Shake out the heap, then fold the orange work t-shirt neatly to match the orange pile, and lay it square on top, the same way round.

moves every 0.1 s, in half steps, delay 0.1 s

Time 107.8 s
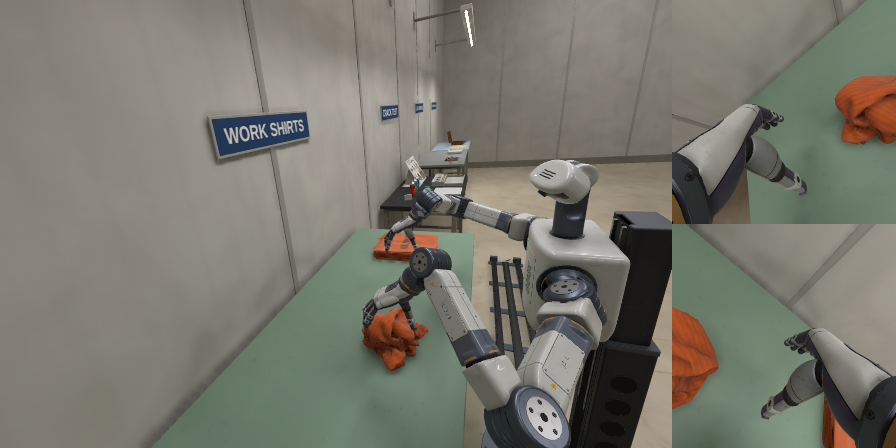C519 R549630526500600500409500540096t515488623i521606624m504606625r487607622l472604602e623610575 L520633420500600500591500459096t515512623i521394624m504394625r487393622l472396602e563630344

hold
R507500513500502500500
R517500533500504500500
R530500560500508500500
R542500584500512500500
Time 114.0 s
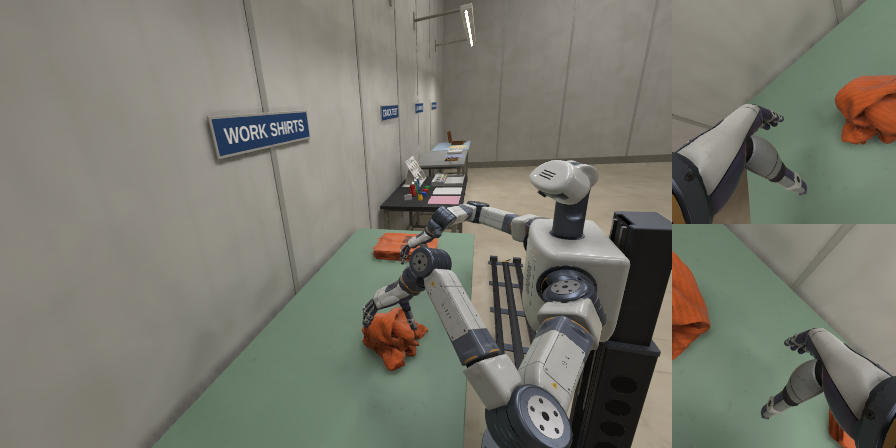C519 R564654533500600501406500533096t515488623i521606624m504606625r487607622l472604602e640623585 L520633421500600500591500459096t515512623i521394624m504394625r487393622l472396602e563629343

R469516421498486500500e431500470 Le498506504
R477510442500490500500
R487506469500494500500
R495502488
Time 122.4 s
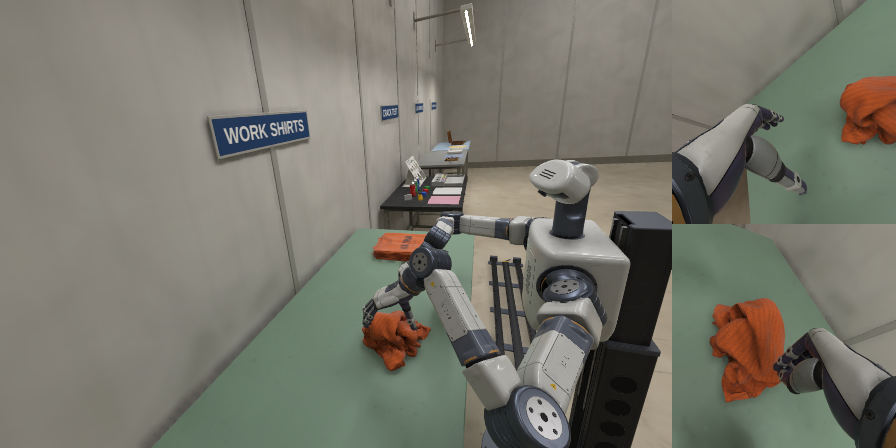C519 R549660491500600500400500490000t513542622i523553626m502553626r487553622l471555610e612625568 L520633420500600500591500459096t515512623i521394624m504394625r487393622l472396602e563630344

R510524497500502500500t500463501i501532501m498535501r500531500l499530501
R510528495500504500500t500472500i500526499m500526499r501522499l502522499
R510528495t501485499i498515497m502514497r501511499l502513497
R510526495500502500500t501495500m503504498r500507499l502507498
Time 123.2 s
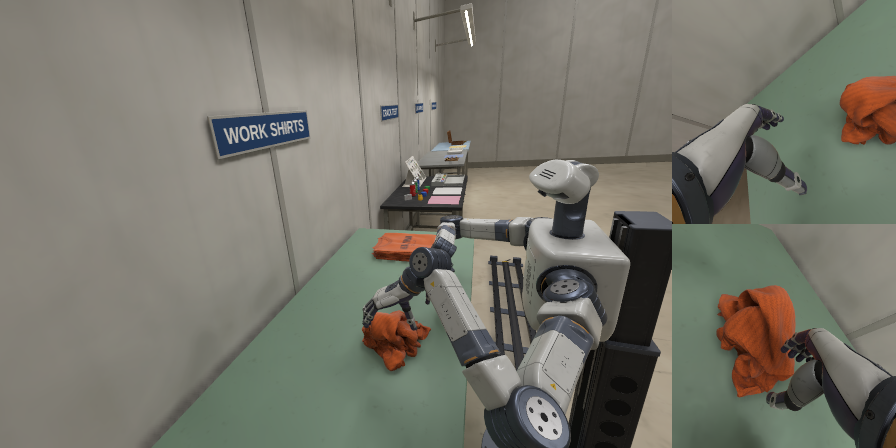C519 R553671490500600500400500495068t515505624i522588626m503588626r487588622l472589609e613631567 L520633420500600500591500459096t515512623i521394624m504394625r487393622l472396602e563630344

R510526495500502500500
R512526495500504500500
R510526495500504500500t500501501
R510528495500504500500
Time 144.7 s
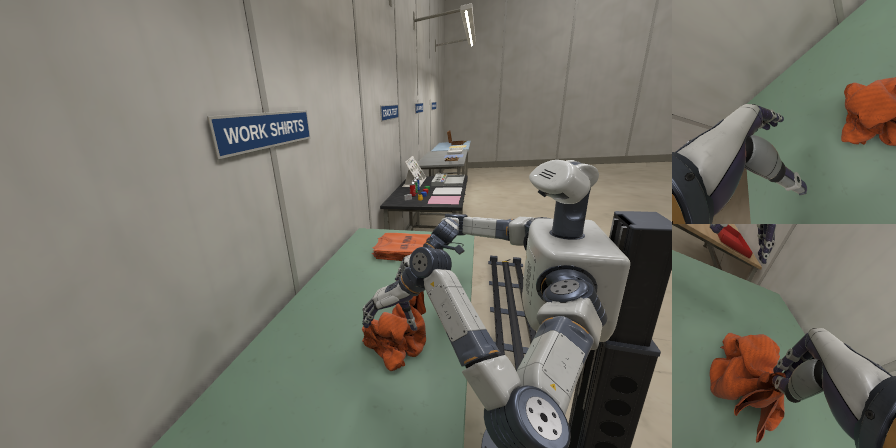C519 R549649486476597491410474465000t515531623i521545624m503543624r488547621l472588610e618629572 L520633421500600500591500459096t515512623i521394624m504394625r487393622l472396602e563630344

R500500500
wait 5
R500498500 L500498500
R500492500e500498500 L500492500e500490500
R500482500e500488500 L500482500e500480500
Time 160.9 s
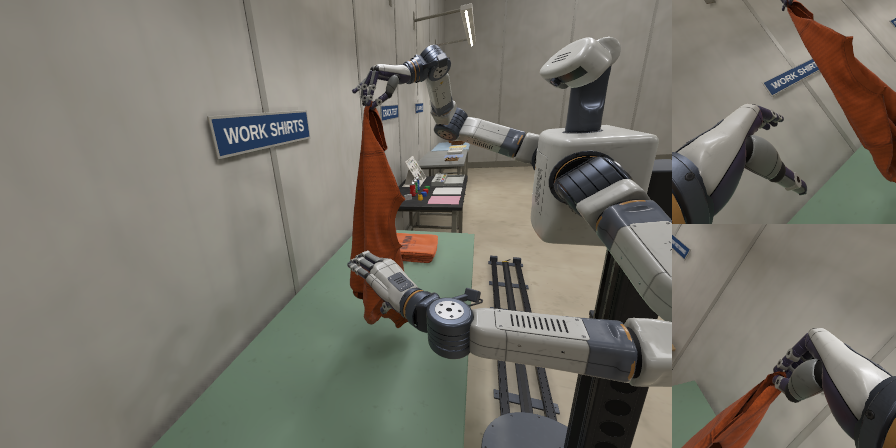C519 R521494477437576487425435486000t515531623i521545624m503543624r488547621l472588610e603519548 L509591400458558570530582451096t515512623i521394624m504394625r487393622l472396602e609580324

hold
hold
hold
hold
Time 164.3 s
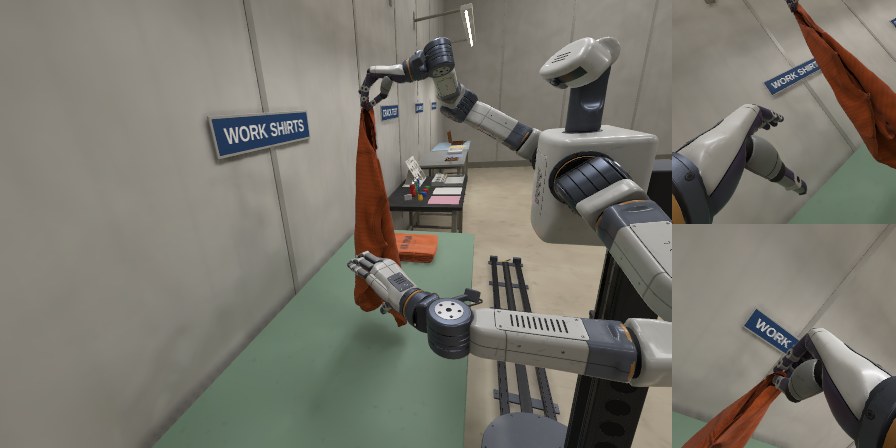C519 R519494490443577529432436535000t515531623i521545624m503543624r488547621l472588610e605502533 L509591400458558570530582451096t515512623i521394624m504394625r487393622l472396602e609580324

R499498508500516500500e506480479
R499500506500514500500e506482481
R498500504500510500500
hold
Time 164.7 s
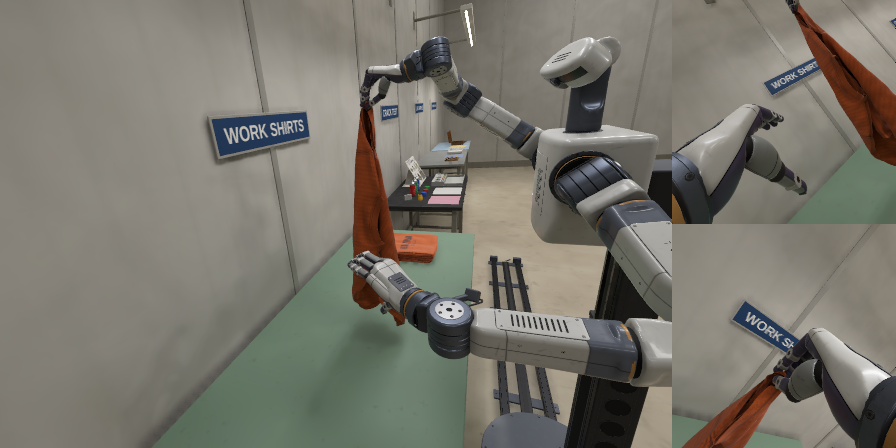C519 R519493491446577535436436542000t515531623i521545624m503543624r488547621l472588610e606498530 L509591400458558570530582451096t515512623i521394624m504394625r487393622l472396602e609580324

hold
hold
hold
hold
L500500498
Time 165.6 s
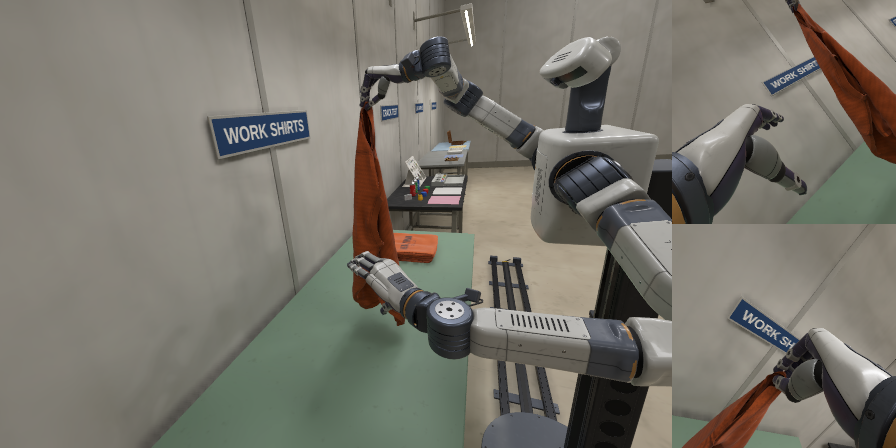C519 R519494491446577535437436543000t515531623i521545624m503543624r488547621l472588610e606498529 L509591399458559569531581449096t515512623i521394624m504394625r487393622l472396602e610579324

L497500490493498495500
L495500488491496495500
L495500488491496495500
L495500490489496493500
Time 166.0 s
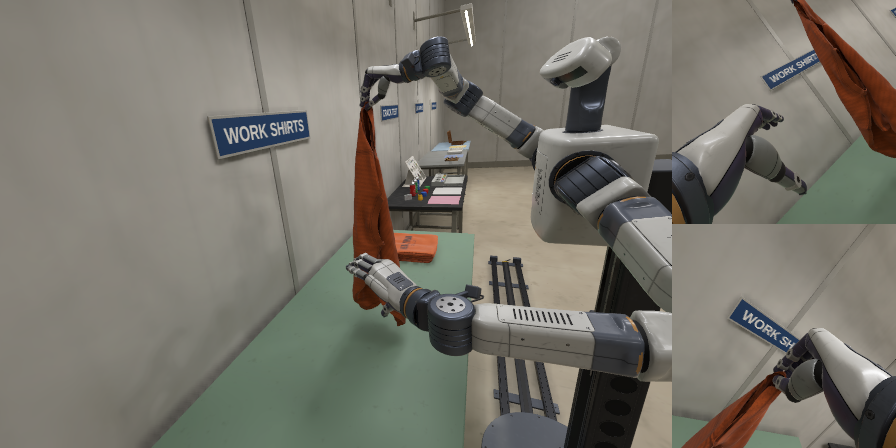C519 R519494491446577535437436543000t515531623i521545624m503543624r488547621l472588610e606498529 L508592396459565564535576446096t515512623i521394624m504394625r487393622l472396602e609575322

L493498491489496493500e491462491
L493500495487496493500e489456491
L492500497487496491500
L492498501489496491500
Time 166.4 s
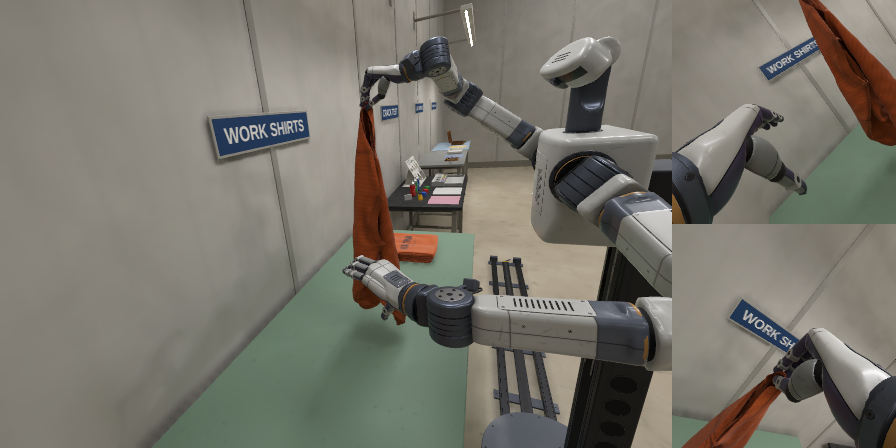C519 R519493491446577535437436543000t515531623i521545624m503543624r488547621l472588610e606498529 L506592395461572557541569441096t515512623i521394624m504394625r487393622l472396602e607566321

L490498505489496491500e484458496
L489500509489498491500e476456498
L490500517489498491500e474458500
Re504492498 L488500523489498491500e470464505
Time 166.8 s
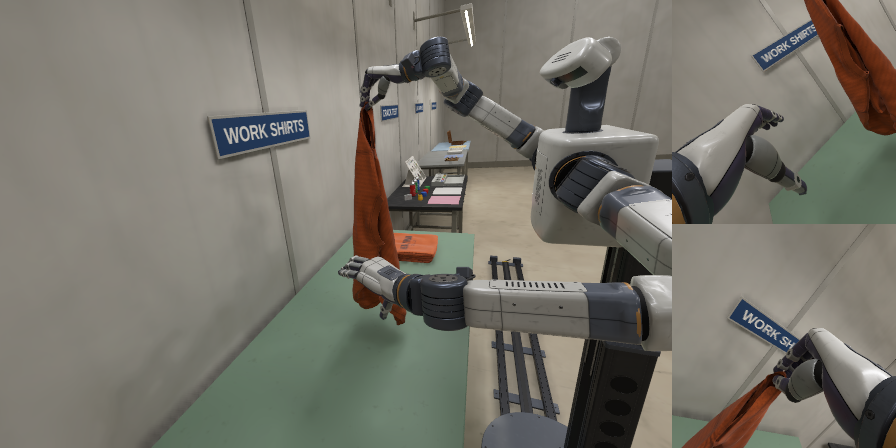C519 R519494491446577535437436543000t515531623i521545624m503543624r488547621l472588610e606498529 L504592396465578551547562437096t515512623i521394624m504394625r487393622l472396602e603558320

L489504531491500491500e468466505
L489506537493500491500e459470510
L492510545493500491500e459474510
L493512553495502490500e455482514
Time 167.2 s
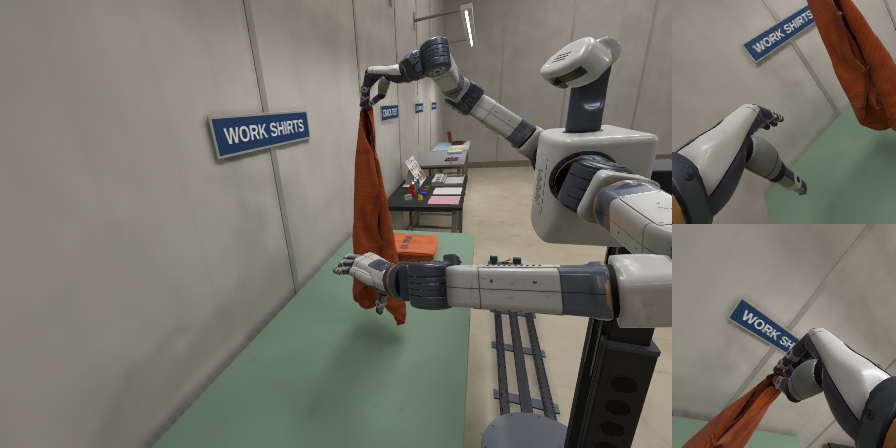C519 R519494491446577535437436543000t515531623i521545624m503543624r488547621l472588610e607497529 L502593404470583547551555434096t515512623i521394624m504394625r487393622l472396602e595552322

L496516561499502490500e453488516
L498518566503502488500
L505522574505502487500
L509524577507502487500e452506527
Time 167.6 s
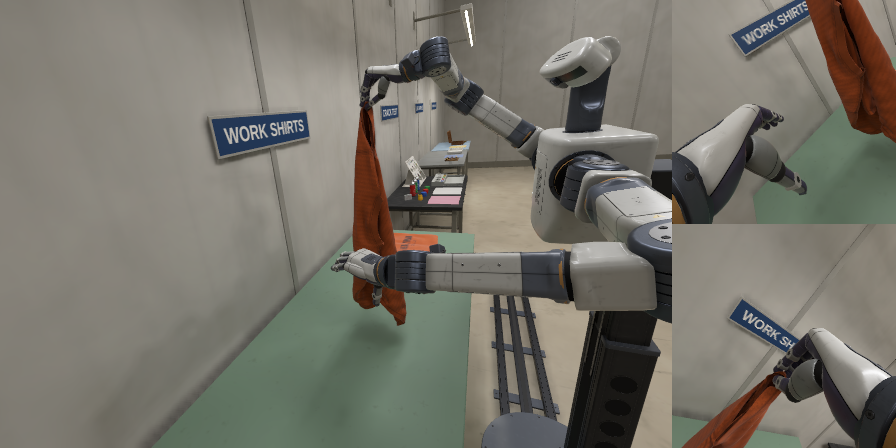C519 R519493491446577536437436543000t515531623i521545624m503543624r488547621l472588610e607497529 L502597417478585548554551433096t515512623i521394624m504394625r487393622l472396602e586550326

Re500504498 L513526577509502487500e456520524
L515530579513502485500e460530528
L522534584516500480500e459538530
L529536592520500478500e461552532
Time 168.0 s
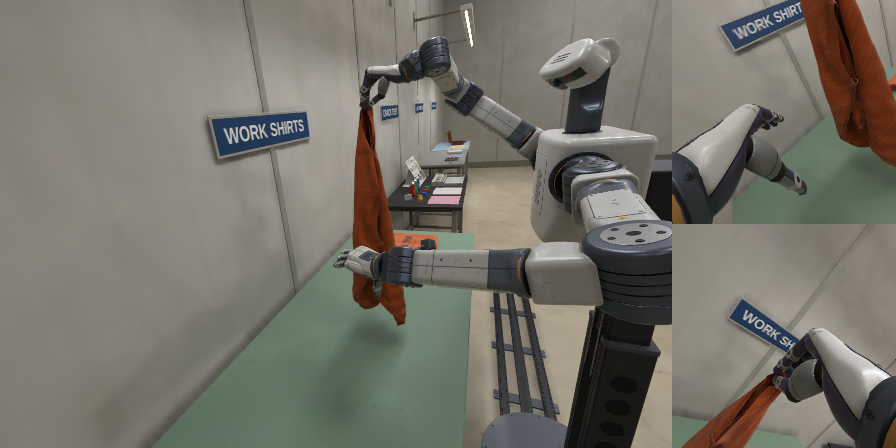C519 R519493491446577535437436543000t515531623i521545624m503543624r488547621l472588610e607498529 L506602433487583554559550437096t515512623i521394624m504394625r487393622l472396602e577555332

L528532582522498480500e472556527
R500500502 L529528570522496480500e482558524
L530526565524494480500e488560523
L529522558526492477500e496562520
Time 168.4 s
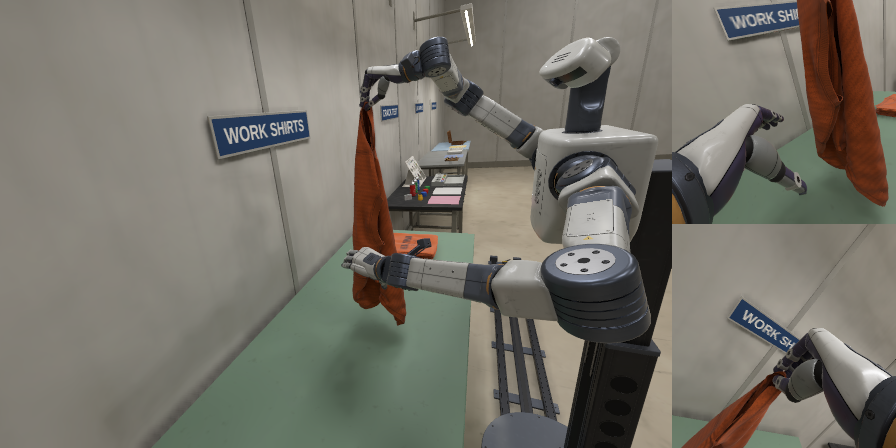C519 R519494492447577535437436543000t515531623i521545624m503543624r488547621l472588610e607498529 L511608447497576565566550444096t515512623i521394624m504394625r487393622l472396602e573567337

L529522550528490477500
L526522540528488475500
L521520530528486475500
L518516520528484475500
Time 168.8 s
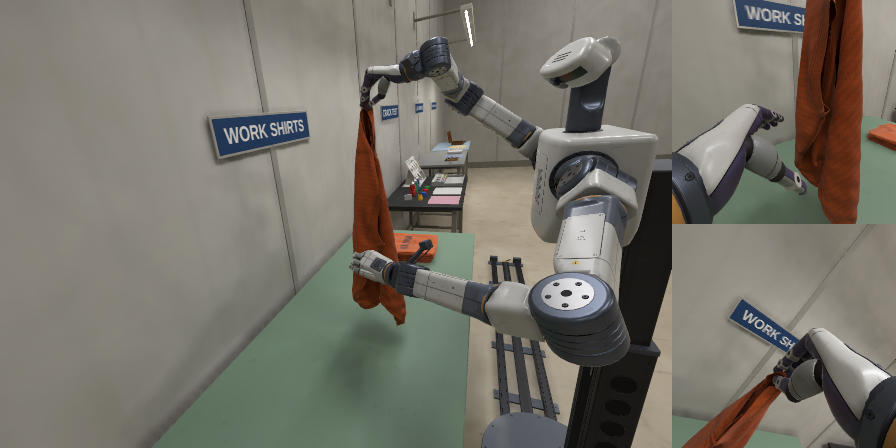C519 R519494492446577535437436543000t515531623i521545624m503543624r488547621l472588610e607498529 L517612458503560580580547462096t515512623i521394624m504394625r487393622l472396602e575580340

L517518510528482475500e537566509
L512518499528478475500e543562506
L507520489528478477500e549558504
L504520482526476477500e553554503
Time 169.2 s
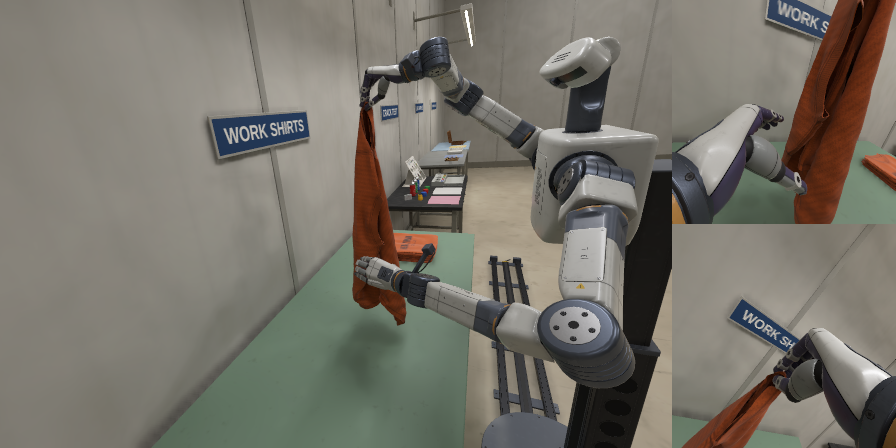C519 R519494492446577535437436543000t515531623i521545624m503543624r488547621l472588610e607498529 L519614459501545589590539480096t515512623i521394624m504394625r487393622l472396602e583593341

L501522472524476480500e556548503
L501524464522476480500e560542500
L500524458520476480500e562536498
L500524454518474482500e562532498
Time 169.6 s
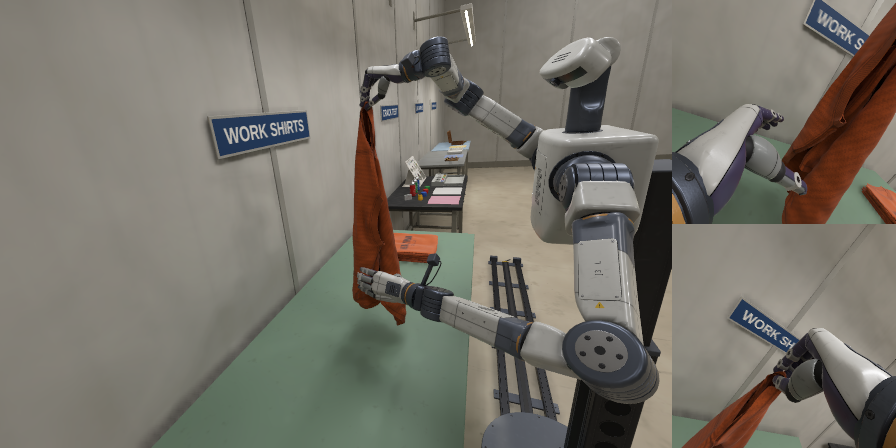C519 R519494492446577535437436543000t515531623i521545624m503543624r488547621l472588610e607498529 L519619452489529595597525504096t515512623i521394624m504394625r487393622l472396602e595601341

L501524448519474484500e562526496
L501524444517476484500e562520496
L501524444513476487500
L503524444511478489500
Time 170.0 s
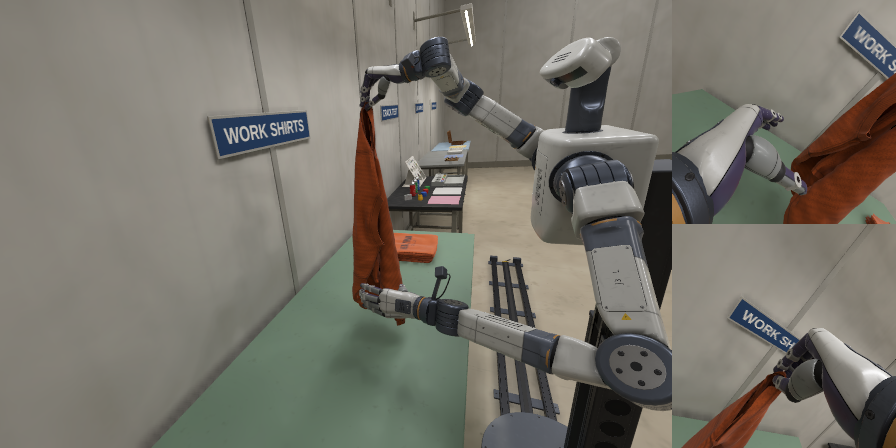C519 R519493492446577535437436543000t515531623i521545624m503543624r488547621l472588610e607497529 L518623442477520595597514521096t515512623i521394624m504394625r487393622l472396602e607605340

L505522445511478491500
L505520445509480491500
L505518449507482491500
L506516453505484493500
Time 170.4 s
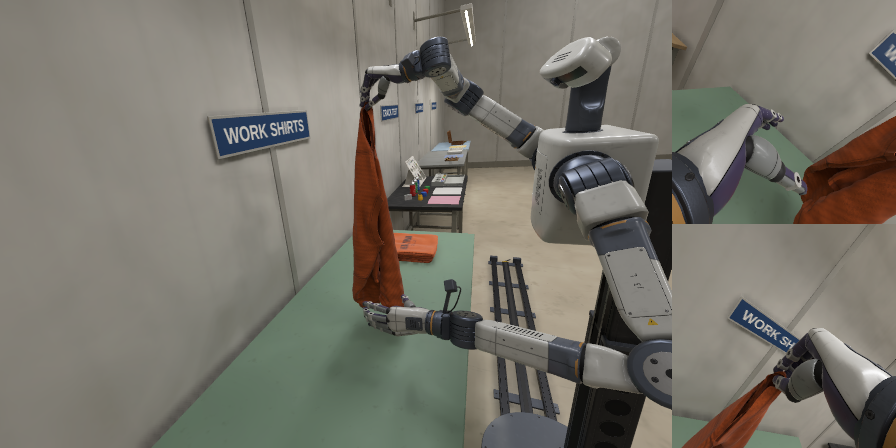C519 R519494492446577535437436543000t515531623i521545624m503543624r488547621l472588610e607498529 L519627430464516592593506536096t515512623i521394624m504394625r487393622l472396602e618607340

L506514459506486495500
L505510463504488496500
L505508471504490496500
L504506478
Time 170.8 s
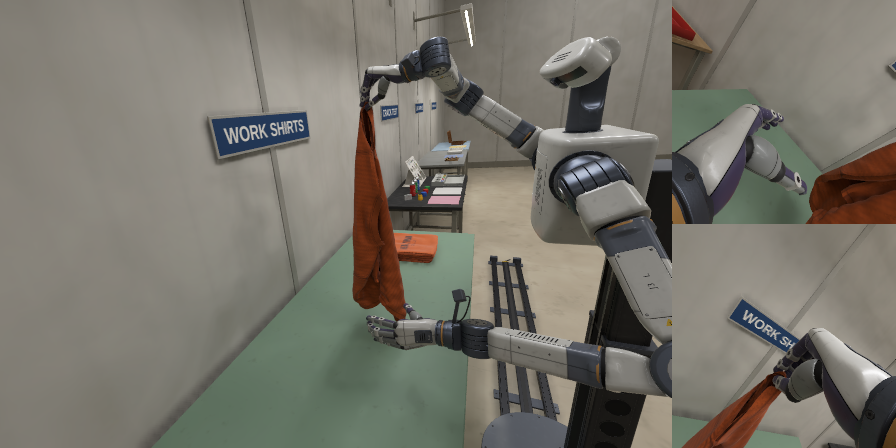C519 R519494492446577535437436543000t515531623i521545624m503543624r488547621l472588610e607498529 L520630422456515589590502544096t515512623i521394624m504394625r487393622l472396602e624606339

L503506486502496498500
L501502492
L500500498500498500500
hold
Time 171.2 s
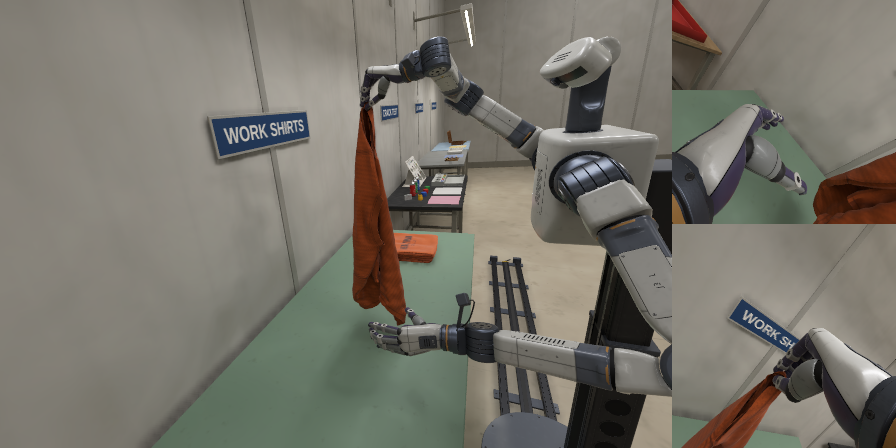C519 R519494492446577535437436543000t515531623i521545624m503543624r488547621l472588610e607498529 L520630419454514588588500547096t515512623i521394624m504394625r487393622l472396602e625606339

hold
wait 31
L501500508t500491501i500509501m500509500r500510500l500507504
L501500516500498500500t500489501i500512501m500512500r500512500l500509505
L502500526t500487501i500513501m500512500r500512500l500509504
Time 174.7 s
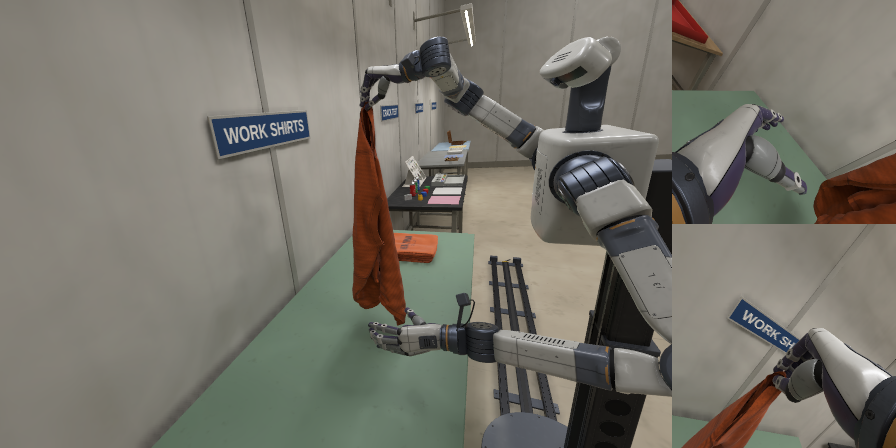C519 R519494491446577535437436543000t515531623i521545624m503543624r488547621l472588610e607498529 L520630420453514587588500547093t515507624i521400626m504399625r488399622l472399604e624607339

L501500534502496502500t500488500i500511500m500512500r500512500l501510504
L502500538502496502500t500488500i500511500m500512500r500512500l501508502
L502498538502496502500t500488500i500510500m500512500r500512500l500516502
L501498536502496500500t500488500i500511500m500512500r500512500
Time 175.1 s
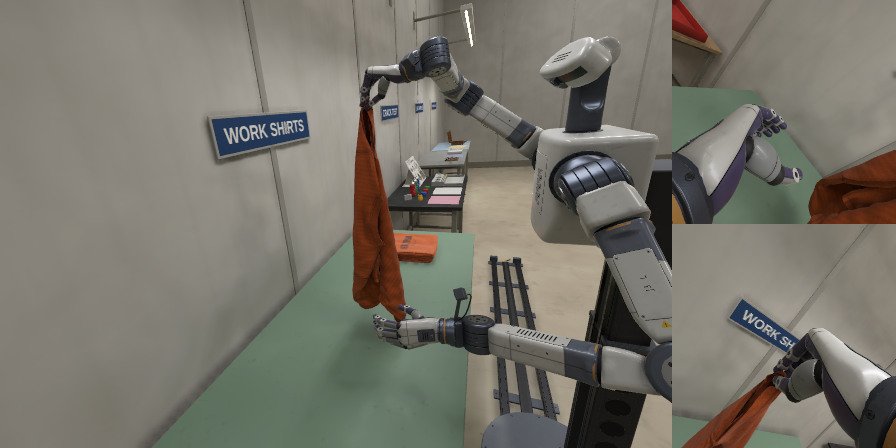C519 R519494492447577535437436543000t515531623i521545624m503543624r488547621l472588610e607498529 L520630428451512586587501550058t515490624i521417626m504416625r488416622l473415609e622610343

L502500538502496500500t500489500i500512500m500512500r500512500l500511500
L502500538502496502500t500491500i500511500m500511500r500510500l500503500
L501500536t500497500i500506500m500505500r500505500l500504500
L503500536500496500500t500497500i500503500m500503500r500503500l500504500
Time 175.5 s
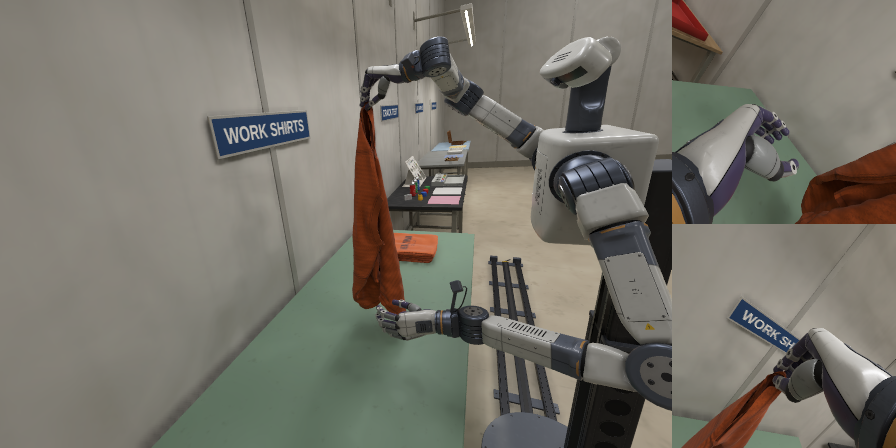C519 R519494491447577536437436543000t515531623i521545624m503543624r488547621l472588610e607498529 L520630435448511585585500552035t515479625i521429626m504429625r488428622l472424610e620615348

L502498538502496500500t500501500
L502498538502496502500t500495499i500503499m500502499
L502500538502496502500t500497500i500500499m500501500
L502500538t500496500i500502500m500501500
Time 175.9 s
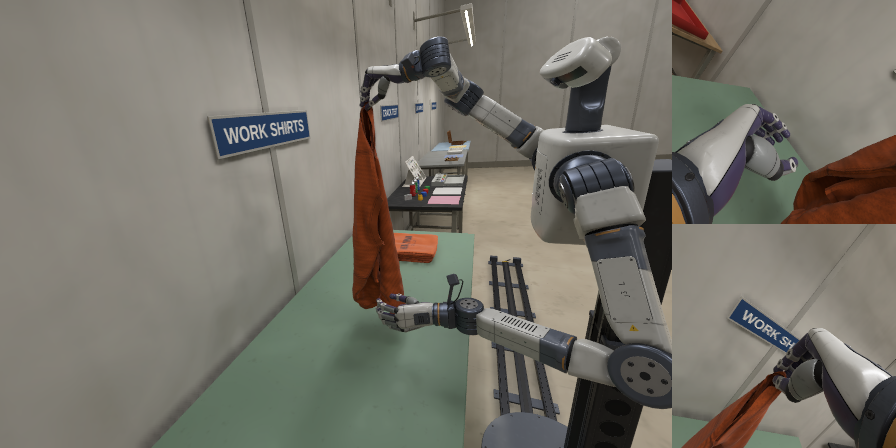C519 R519494492446577535437436543000t515531623i521545624m503543624r488547621l472588610e607498529 L520630443446510583584500555029t515476624i521432625m504431625r488430622l472428610e619620355

L501500536502496500500t500500501i500499500m500499500
L501498536502496502500
L503500536t500501500
L502500538500496502500
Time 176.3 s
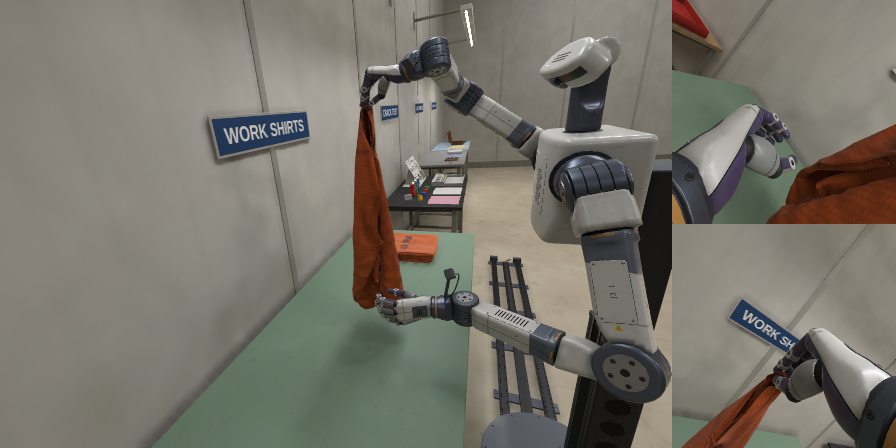C519 R519494492446577535437436543000t515531623i521545624m503543624r488547621l472588610e607498529 L521630451444508582582500557030t515476625i521431625m504430625r488430622l472428610e618624362

L502500538
L499500536502496500500
L497500534
L491500531
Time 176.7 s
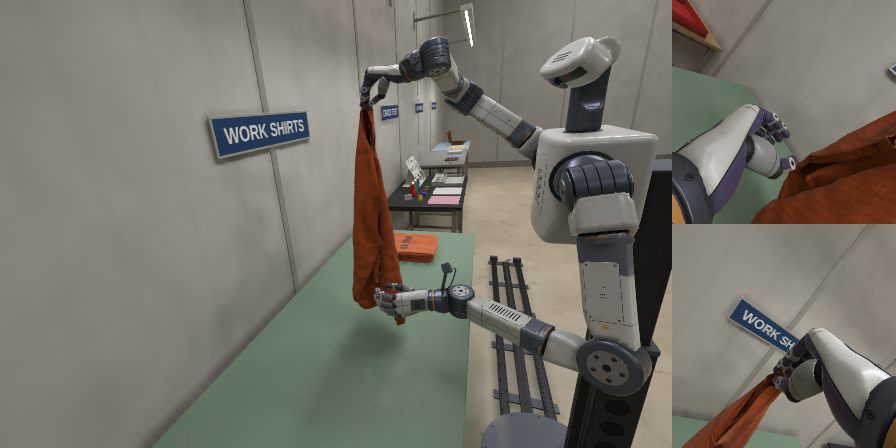C519 R519494492446577535437436543000t515531623i521545624m503543624r488547621l472588610e607498529 L521630457442507581581500559030t515476625i521431625m504430625r488430622l472428610e618628369

L484500528
L480502526
L480504526
L482502526
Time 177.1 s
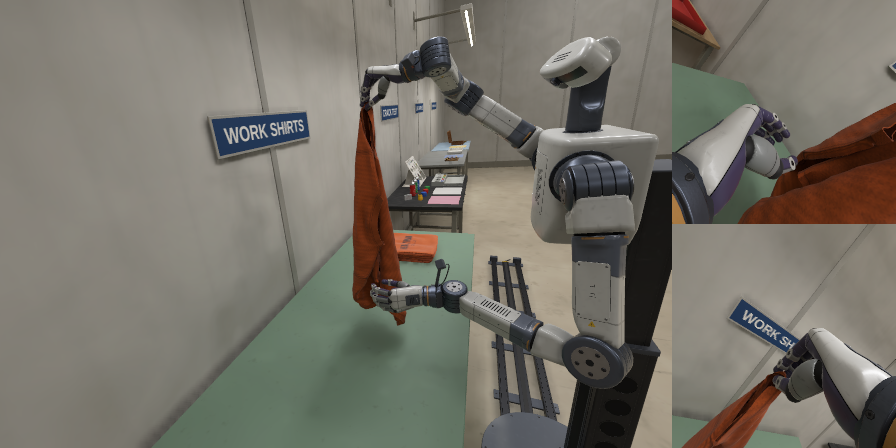C519 R519494492446577535437436543000t515531623i521545624m503543624r488547621l472588610e607498529 L517630463441507581581500559030t515476625i521431625m504430625r488430622l472428610e614629375

L482502526
L486500521
L489502515
L495500507
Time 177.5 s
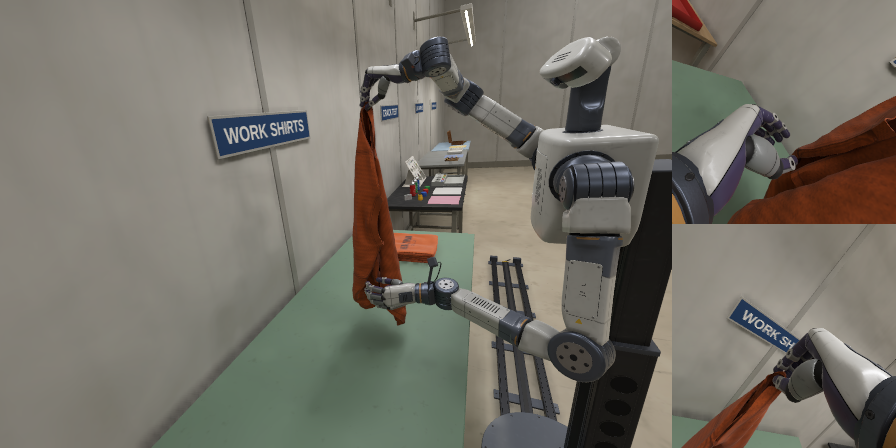C519 R519494492446577535437436543000t515531623i521545624m503543624r488547621l472588610e607498529 L514630468442507581581500559030t515476625i521431625m504430625r488430622l472428610e611630379

hold
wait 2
L500500500
hold
L498500502
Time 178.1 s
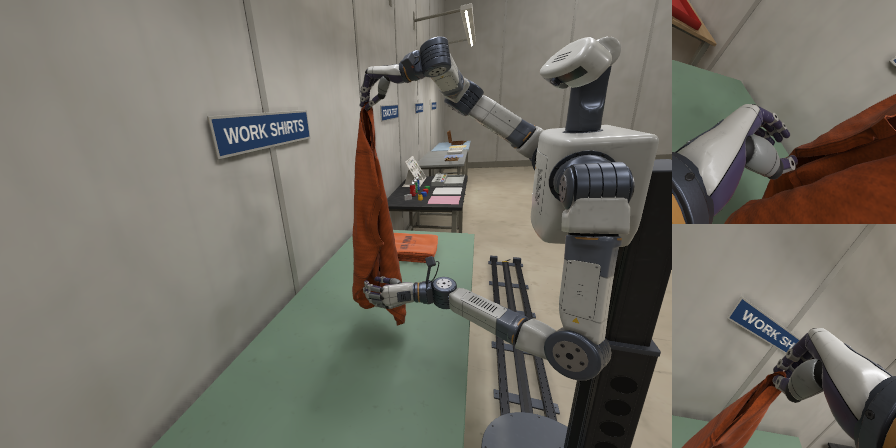C519 R519494492446577535437436543000t515531623i521545624m503543624r488547621l472588610e607498529 L513631468442507581581500559030t515476625i521431625m504430625r488430622l472428610e611630380

L497500506
L493502511
L489502515
L488500517
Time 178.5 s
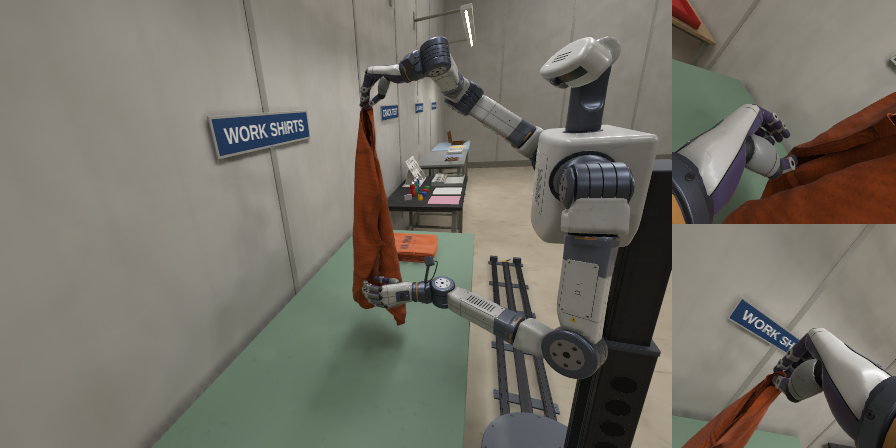C519 R519494492446577535437436543000t515531623i521545624m503543624r488547621l472588610e607498529 L512631471442507581581500559030t515476625i521431625m504430625r488430622l472428610e610631382

L488500519
L488502519
L488502519
L488502517
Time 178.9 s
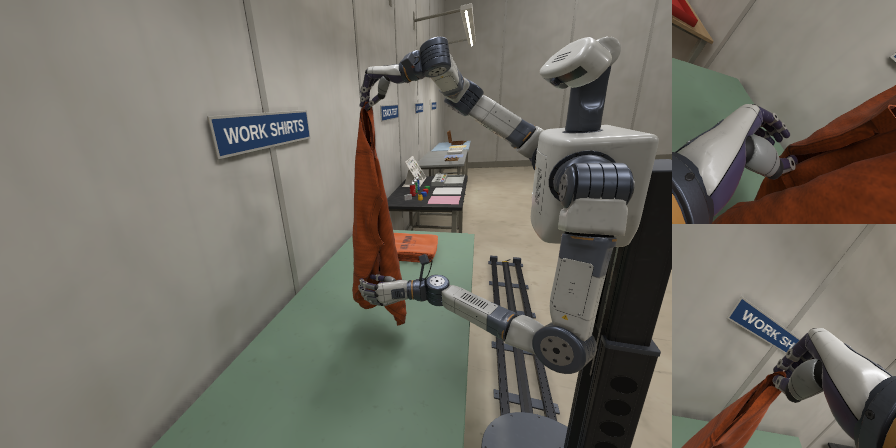C519 R519494492446577535437436543000t515531623i521545624m503543624r488547621l472588610e607498529 L509631474442507581581500559030t515476625i521431625m504430625r488430622l472428610e607631386

L488500519
L488500519
L488502519
L486502517
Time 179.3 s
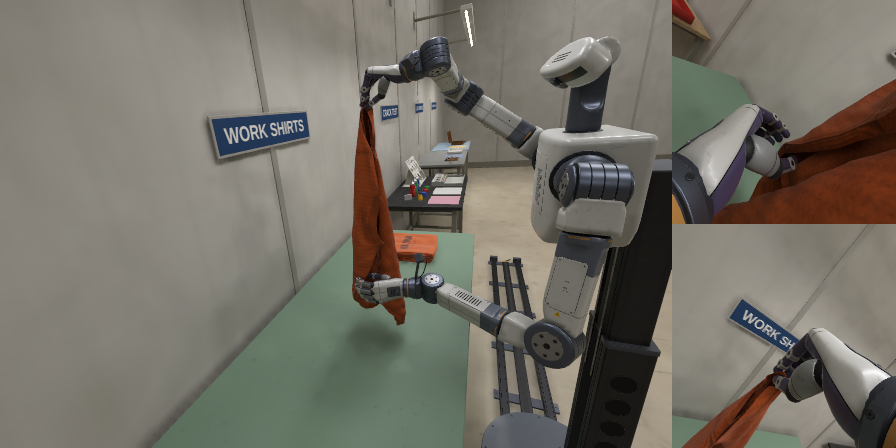C519 R519494492446577535437436543000t515531623i521545624m503543624r488547621l472588610e607498529 L506631478442507581581500559030t515476625i521431625m504430625r488430622l472428610e605631390

L486502517
L490502517
L491500513
L495500509
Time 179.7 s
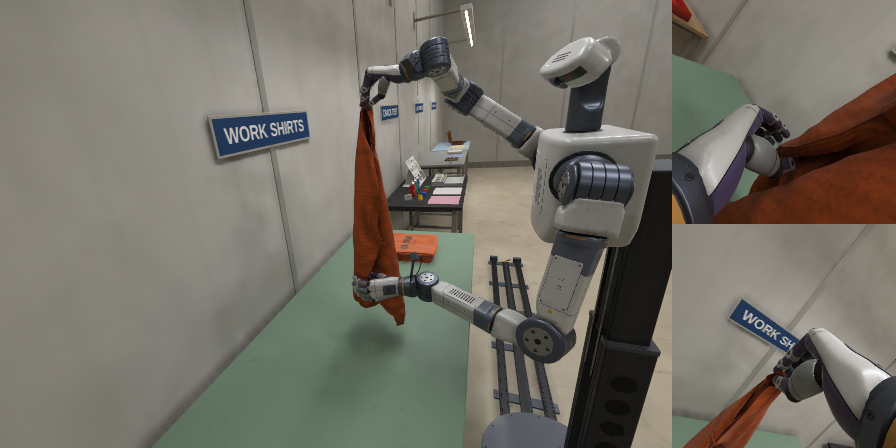C519 R519494492446577535437436543000t515531623i521545624m503543624r488547621l472588610e607498529 L504632481442507581581500559030t515476625i521431625m504430625r488430622l472428610e603631394

hold
hold
hold
hold
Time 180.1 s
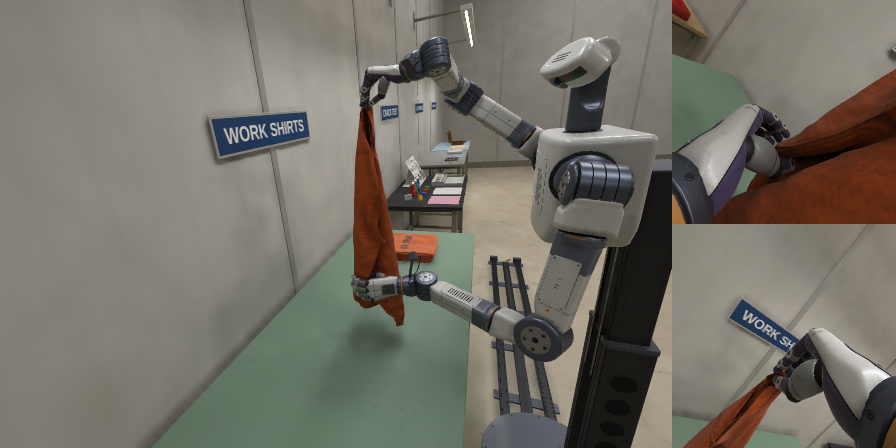C519 R519494492446577535437436543000t515531623i521545624m503543624r488547621l472588610e607498529 L504632482442507581581500559030t515476625i521431625m504430625r488430622l472428610e603631394

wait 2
Lt500496500i500502501m500503501r500504500l500503500
Lt500494500i500503501m500504501r500505500l500505500
Li500504500m500505500r500505500l500505500
Lt500495500i500507500m500506500r500505500l500506500
Lt500496500i500506500m500506500r500505500l500506500
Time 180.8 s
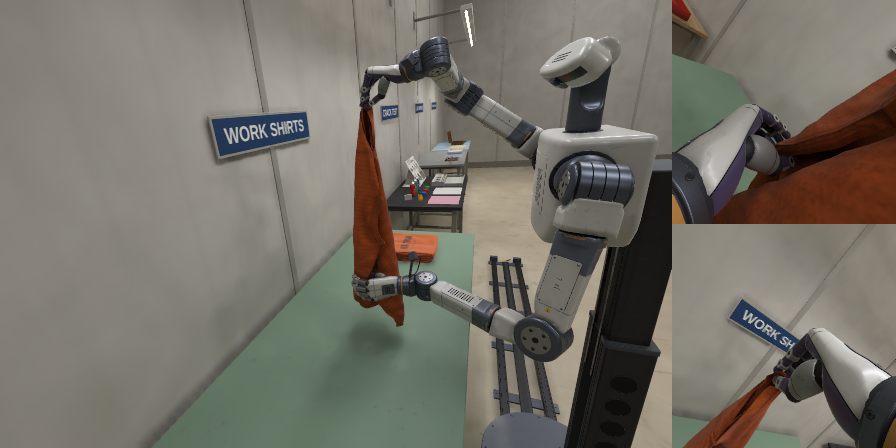C519 R519494492446577535437436543000t515531623i521545624m503543624r488547621l472588610e607498529 L504632482442507581581500559019t515470625i521436626m504436626r488436622l472434610e603631394

Lt500495500i500506500m500506500r500505500l500506500
Lt500495500i500507500m500506500r500505500l500506500
Lt500495500i500506500m500506500r500505500l500506500
Lt500495500i500507500m500506500r500505500l500506500
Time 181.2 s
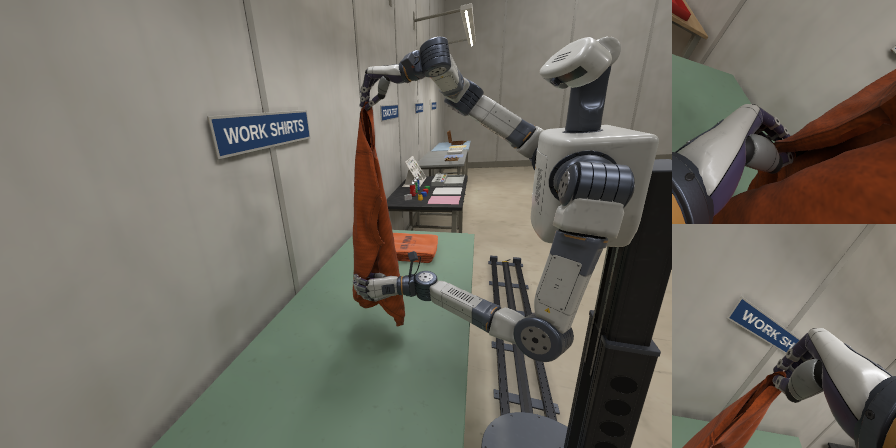C519 R519494492446577535437436543000t515531623i521545624m503543624r488547621l472588610e607498529 L504632482442507581581500559006t516464625i521444626m504443626r488442622l472442610e603631394

Lt499495499i500507499m500506499r500505500l500506500
Lt499495500i500507499m500506500r500505500l501506500
Lt500494500i500506499m500506500r500506500l501505499
Lm500506499r500506500
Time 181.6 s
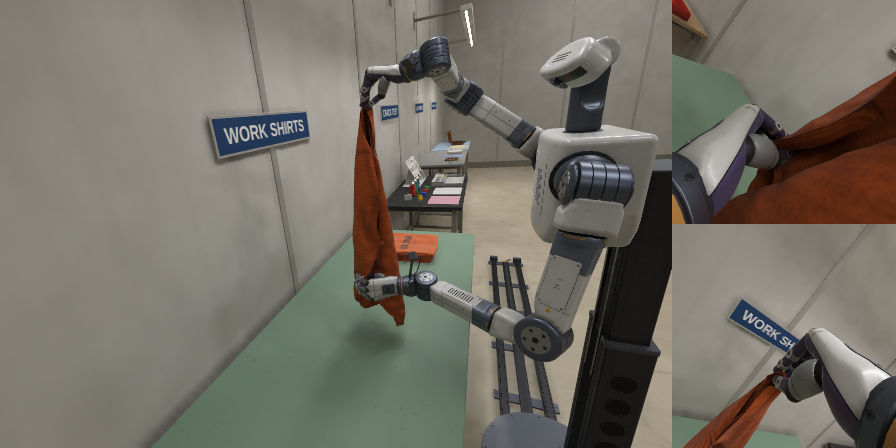C519 R519494492446577535437436543000t515531623i521545624m503543624r488547621l472588610e607498529 L504632482442507581581500559000t515462626i521448626m504449627r488449622l472449610e603631394

Lt501491497i499505498m500503498
Lt502478491i498512495m501507496
Lt504466484i498517492m501510494
Lt505462481i498519491m501511494
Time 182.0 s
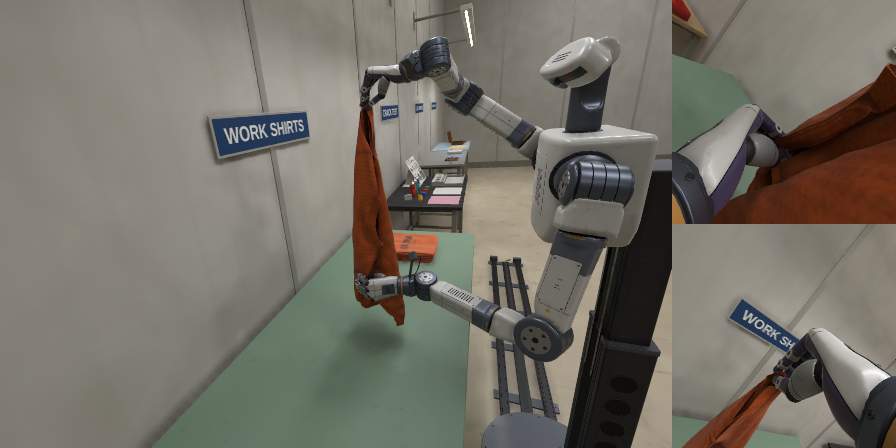C519 R519494492446577535437436543000t515531623i521545624m503543624r488547621l472588610e607498529 L504632482442507581581500559000t514462625i520451625m504451626r488453622l473451609e603631394

hold
Lt505463482
hold
hold
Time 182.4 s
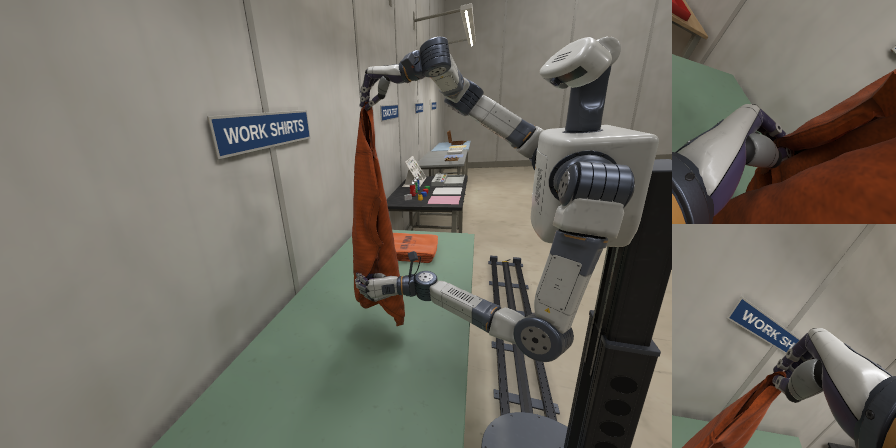C519 R519494492446577535437436543000t515531623i521545624m503543624r488547621l472588610e607498529 L504632482442507581581500559000t514461625i522450626m505451626r488453622l473451609e603631394

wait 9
B500503500
B500513500
B500528500
B500542500
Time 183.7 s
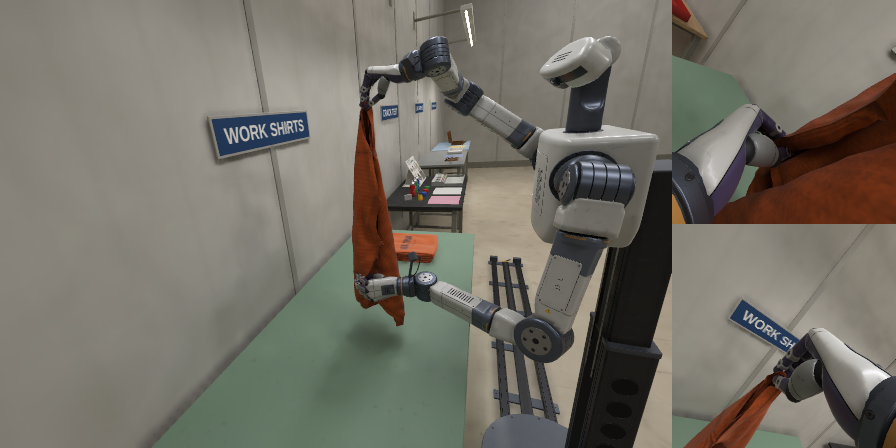C519 R517493487446577535437436544000t515531623i521545624m503543624r488547621l472588610e604498524 L502631476442508581581500559000t514461625i522450626m505451626r488453622l473451609e600631389

B500551500
B500554500
B500550500
B500539499
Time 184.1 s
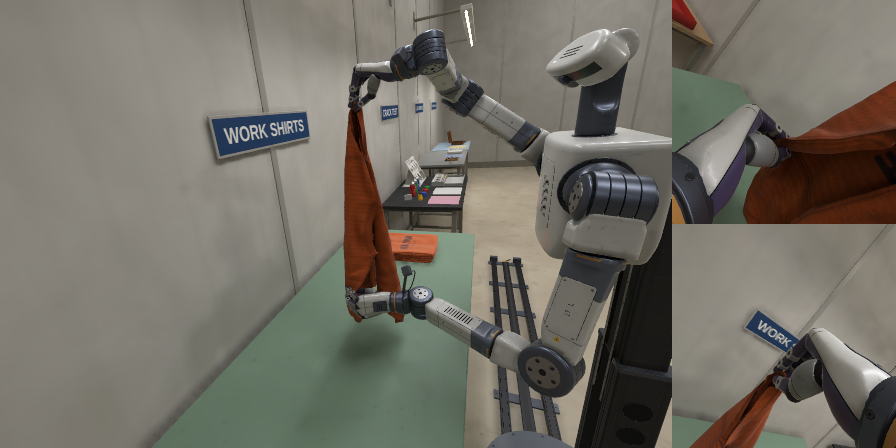C519 R506494462447577536436436543000t515531623i521545624m503543624r488547621l472588610e595498504 L491632453442507581581499559000t514461625i522450626m505451626r488453622l473451609e591631368

B500524499
B500508501
B500499508
B500497518
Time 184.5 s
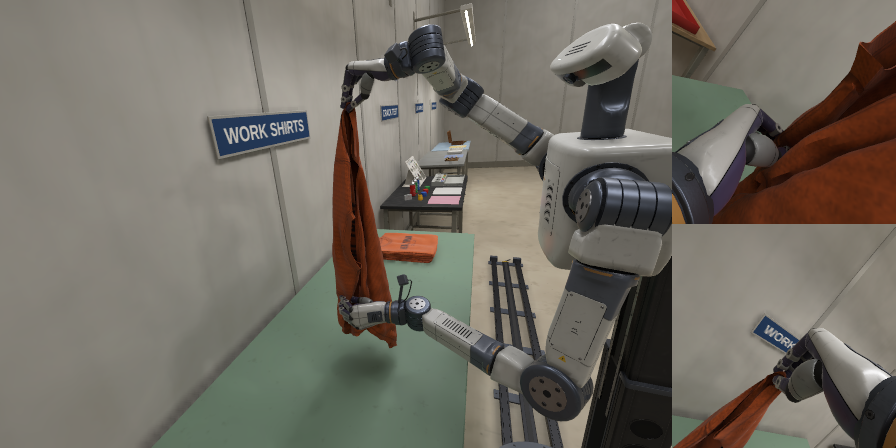C519 R505494459446577535436436542000t515531623i521545624m503543624r488547621l472588610e592498498 L490632449441507580580500560000t514461625i522450626m505451626r488453622l473451609e589631362

B500499530
B500501541
B500501551
B500501560
